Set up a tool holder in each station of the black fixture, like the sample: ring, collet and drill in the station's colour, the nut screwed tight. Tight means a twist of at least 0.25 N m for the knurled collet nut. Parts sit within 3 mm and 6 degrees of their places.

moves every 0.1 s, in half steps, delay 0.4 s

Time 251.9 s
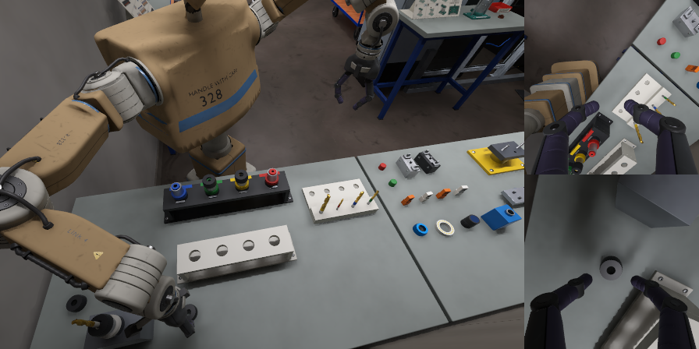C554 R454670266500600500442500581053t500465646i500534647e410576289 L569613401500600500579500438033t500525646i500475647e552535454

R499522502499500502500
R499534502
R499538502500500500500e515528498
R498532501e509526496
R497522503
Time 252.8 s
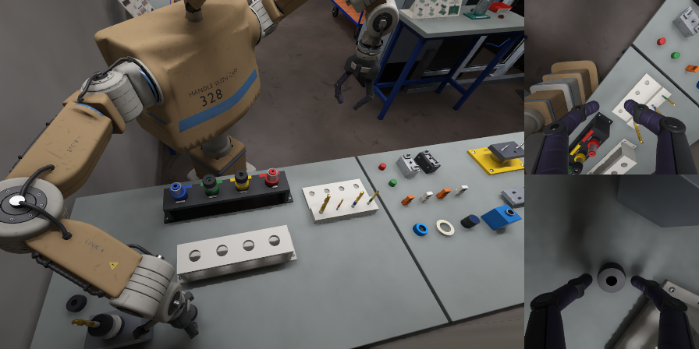C554 R454680266499600500442499581053t500465646i500534647e413581289 L569613401500600500579500438033t500525646i500475647e552535455

hold
Rt500505500i500495500
Rt500505500i500494500
Rt500505500i500494500
Rt500505500i500494500
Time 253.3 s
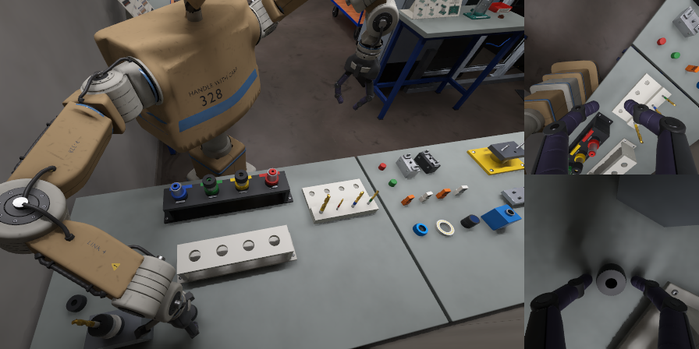C554 R454681266500600500442500581049t500467646i500533647e413582289 L569613401500600500579500438033t500525646i500475647e552535455

Rt500501500i500498500
Rt500511497i500484495
Rt500522492i500469487
Rt500529487i500459479
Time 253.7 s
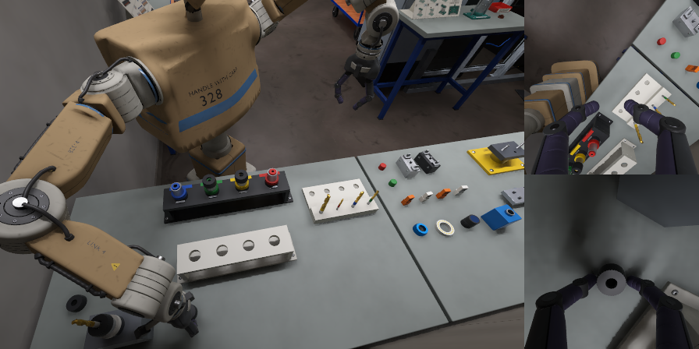C554 R454681266500600500442500581039t500472646i500528647e413582289 L569613401500600500579500438033t500525646i500475647e552535455

Ri500461480
Rt500528488i500460480
hold
Ri500459480
hold
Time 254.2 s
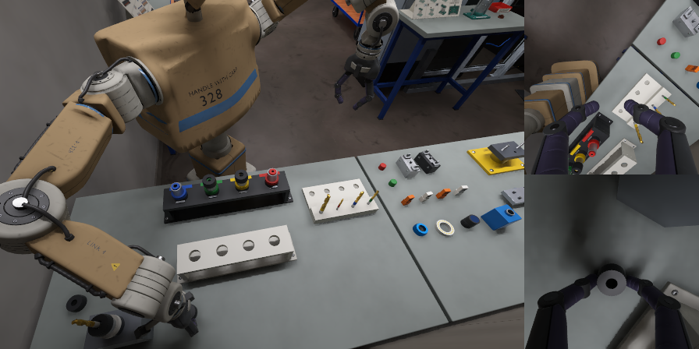C554 R454681266500600500442500581034t500475646i500525646e413582289 L569613401500600500579500438033t500525646i500475647e552535455

R499494502
R499482502500498500500
R501468504500494500500
R505448512500478500500
R511432522500462500500
R519426536500450500500
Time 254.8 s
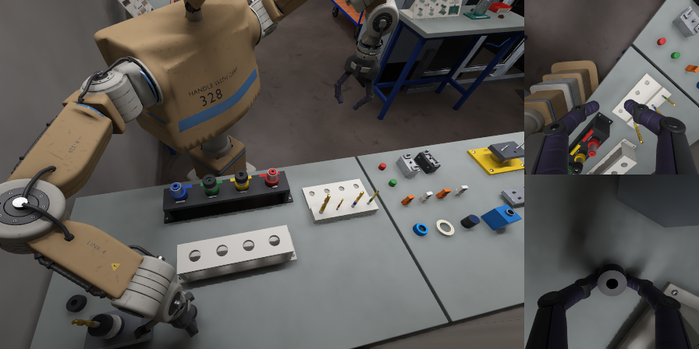C554 R454680266500600500441500581034t500475645i500526646e413581289 L569613401500600500579500438033t500525646i500475647e552535455

R527428551500442500500
R534432564501436502500
R540438572501432502500
R546444580502426501500e540454507
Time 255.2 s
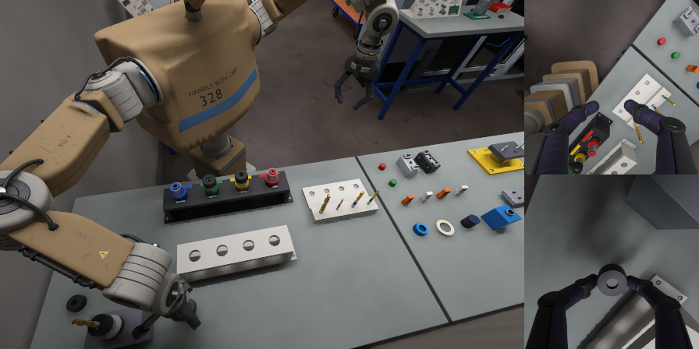C554 R456667270500600500423500564034t500475645i500526646e411576289 L569613401500600500579500438033t500525646i500475647e552535455

R547448584502420501500e547448511
R548450586502418501500e554452513
R550454589502416501500e560460515
R552458589502414501500e565462518
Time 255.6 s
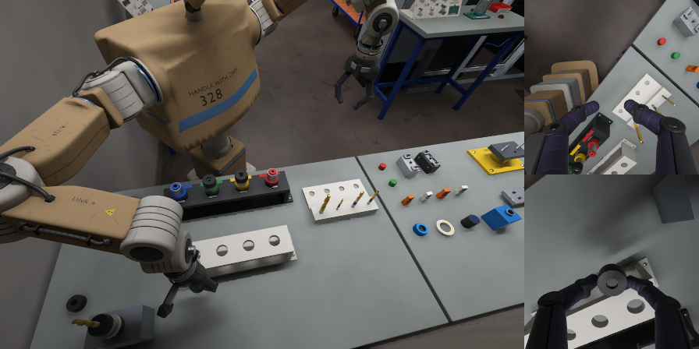C554 R465655284500600500402500519034t500475645i500526646e415568290 L569613401500600500579500438033t500525646i500475647e552535454

R550462589502416501500e567456527
R551462591502414501500e571448537
R551464591502412501500e573454542
R551466591502414501500e571464543
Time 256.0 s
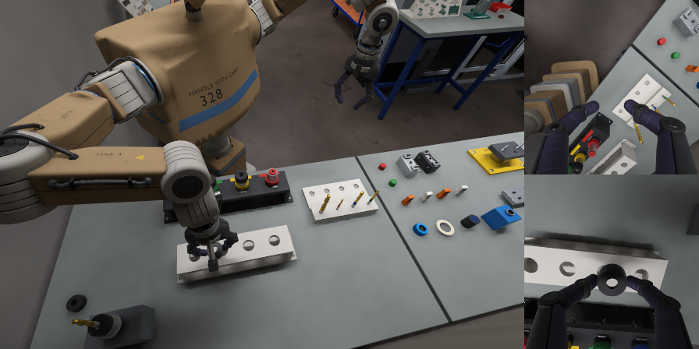C554 R475646301500600499409499459034t500475645i500526646e426558293 L569613401500600500579500438033t500525646i500475647e552535454

R552466594502414501500e572468547
R551468591502418501500e568472553
R551470591502422501500e567474558
R552470594502442501500e568480563
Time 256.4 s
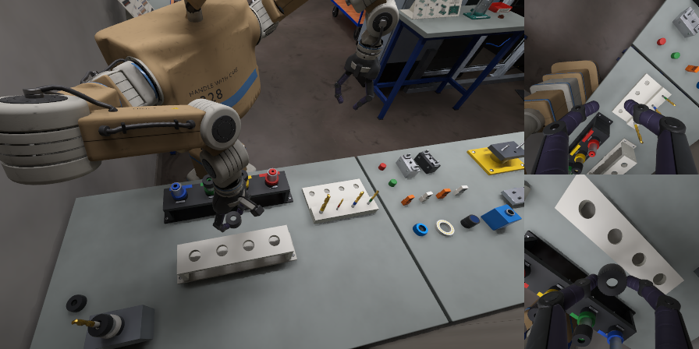C554 R487638320499600499452499412034t500475645i500526646e441548302 L569613401500600500579500438033t500525646i500475647e552535454

R553472592502462499500e563484565
R552478594502456499500
R551484591500442500500
R540496572500436500500
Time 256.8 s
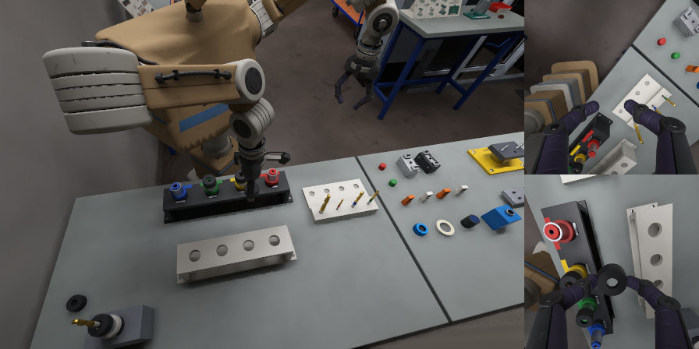C554 R498632340498600499505499400034t500475645i500526646e455542314 L569613401500600500579500438033t500525646i500475647e552535454

R526508549502438499500
R510516524502452499500
R500518506501472498500
R496512499501488498500
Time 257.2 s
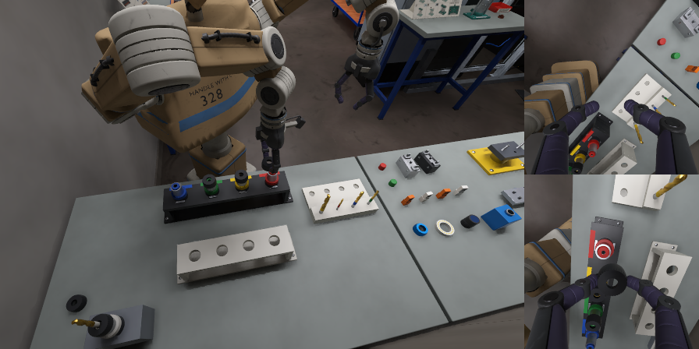C554 R508629356498600498537499407034t500475645i500526646e465540326 L569613402500600500579500438033t500525646i500475647e552535454

R496502499501496498500
hold
hold
hold
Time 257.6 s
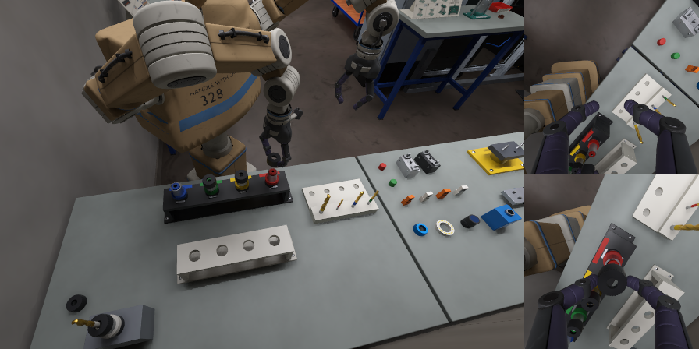C554 R511633361499600499563500423034t500475645i500526646e470541332 L569613401500600500579500438033t500525646i500475647e552535454

hold
R496498499
R494498498
R494498498
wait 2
R496498499500494500500
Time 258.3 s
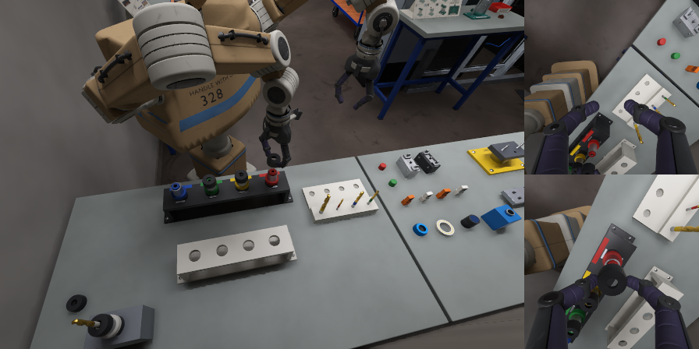C554 R511633361500600499563499423034t500475645i500526646e469541331 L569613402500600500579500438033t500525646i500475647e552535454

R496500499500488500500
R498500499500486500500
R498500499500484500500
R498500499500484500500
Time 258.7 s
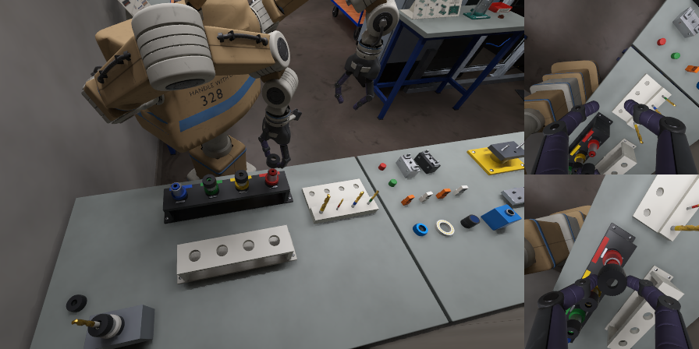C554 R510634361499600499565500424034t500475645i500526646e469541331 L569613402500600500579500438033t500525646i500475647e552535454

R496500501500484500500
R498500501500484500500
R498500499500484500500
R498500499500484500500
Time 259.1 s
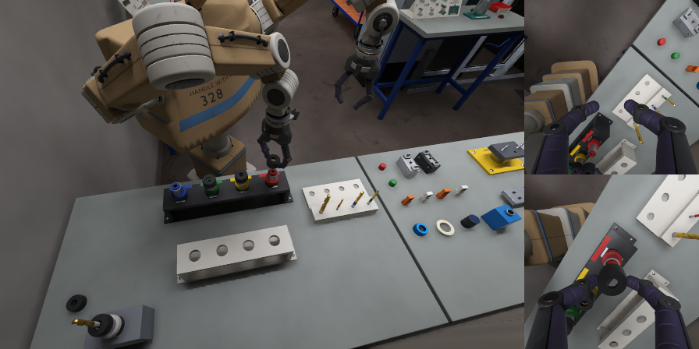C554 R511634360499600499572500431034t500475645i500526646e469541331 L569613402500600500579500438033t500525646i500475647e552535454

R496504499500484500500
R496518501
R498530501501496498500
R498536499
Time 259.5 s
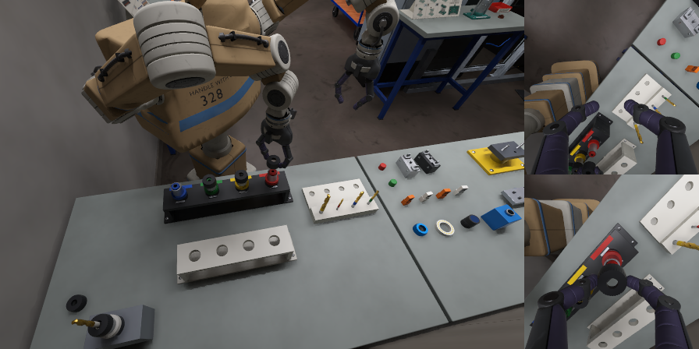C554 R511635360499600499580500440034t500475645i500526646e469541332 L569613402500600500579500438033t500525646i500475647e552535454

R496534499
R496528501
R496522501
R498512501
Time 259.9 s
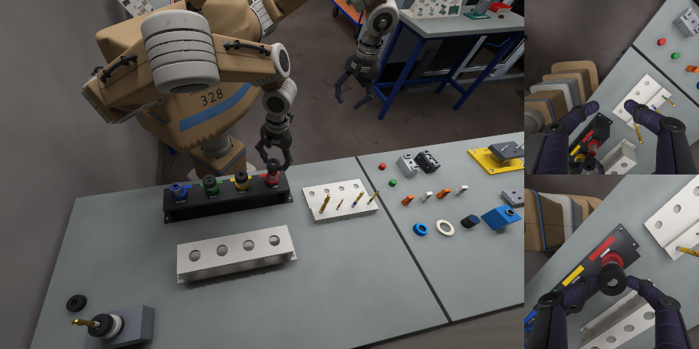C554 R511641360500600499583500445034t500475645i500526646e472544331 L569613402500600500579500438033t500525646i500475647e552535454

R498502501
hold
hold
Rt500523491i500464484
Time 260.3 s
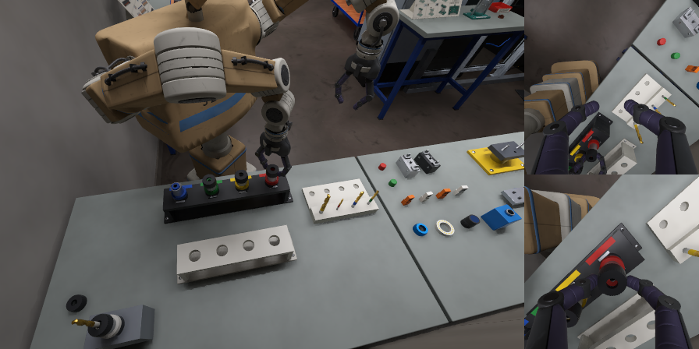C554 R511646360500600499583499445034t500475645i500526646e474548331 L569613402500600500579500438033t500525646i500475647e552535454

R498500499502506501500t500520493i500468487
R498500499502542501500t500518494i500471489
R496498499502582501500t500517495i500473490
R496500499500604500500t500516495i500475491
R496500501500606500500t500515495i500476491
R496500501500608500500i500477492e505518491
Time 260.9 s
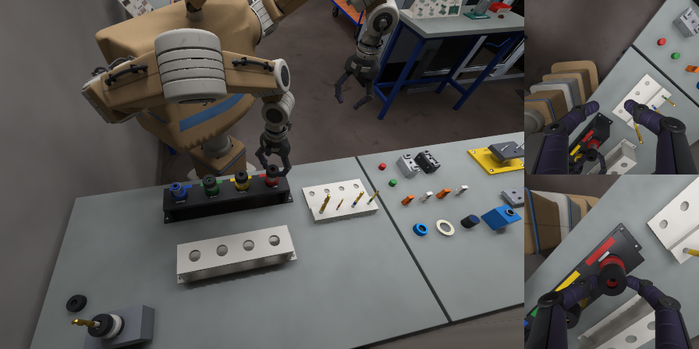C554 R511646360500600499580500441034t500475645i500526646e473548330 L569613402500600500579500438033t500525646i500475647e552535454

R496500501500606500500t500514496
R496500501500606500500i500478493
R496500501500606500500
R496500501500606500500
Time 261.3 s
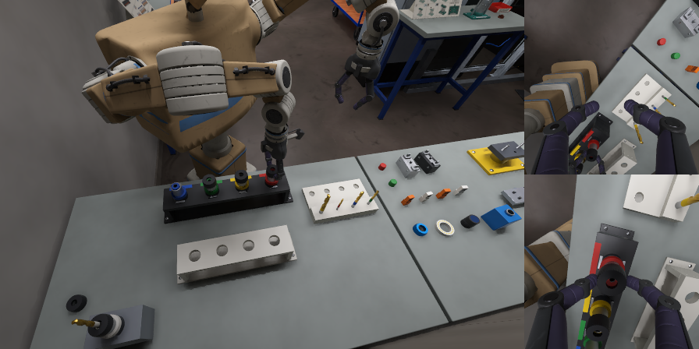C554 R511646360500600500520500402035t500474646i500526646e474552327 L569613402500600500579500438033t500525646i500475647e552535454

R496500501500604500500i500479493
R496500501500606500500e501502502
R496500501499606502500
R496500501499604502500t500514496e504506501
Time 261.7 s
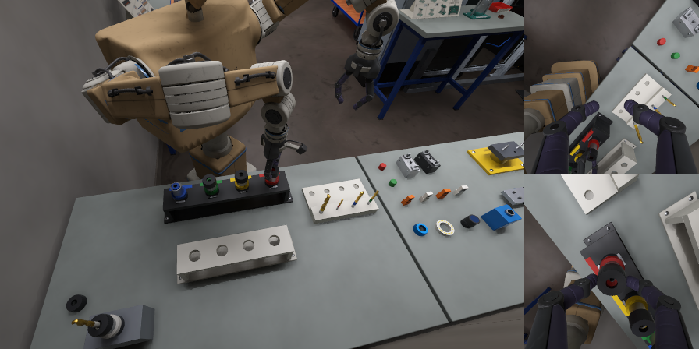C554 R511646360500600500445500416035t500474646i500525646e475556325 L569613402500600500579500438033t500525646i500475647e552535455

R498500501500604500500e501498502
R496500501500606500500
R496498501500606500500e502504501
R498500501500604500500e501498502
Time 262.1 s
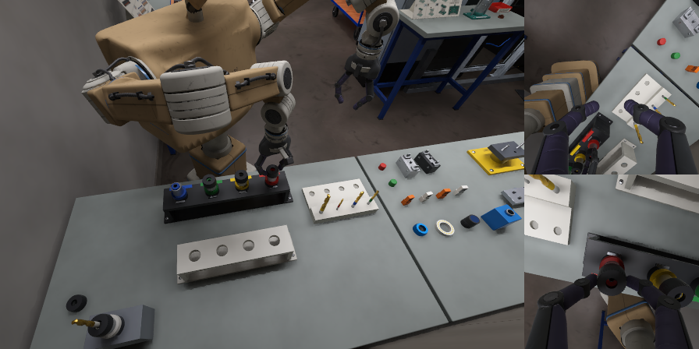C554 R511646360500600500402500478035t500474646i500525646e475557325 L569613402500600500579500438033t500525646i500475647e552535455

R498500501500606500500
R496498501500604500500e501500502
R498498501500604500500
R498500501500606500500e502504501
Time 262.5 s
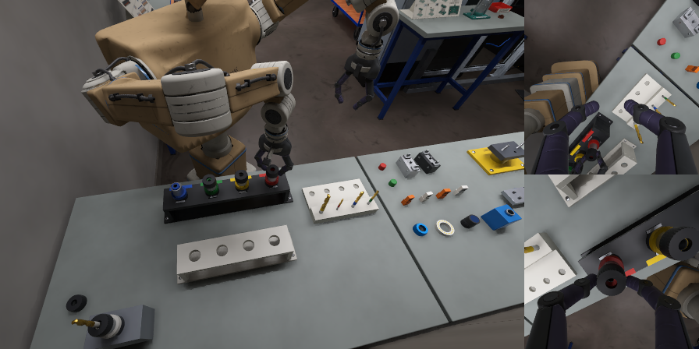C554 R511646360500600500415500553035t500474646i500525646e475556325 L569613402500600500579500438033t500525646i500475647e552535455

R498500501502604501500e499498502
R496498501502606501500
R496498501500606500500e502504501
R498500501500606500500e501500502
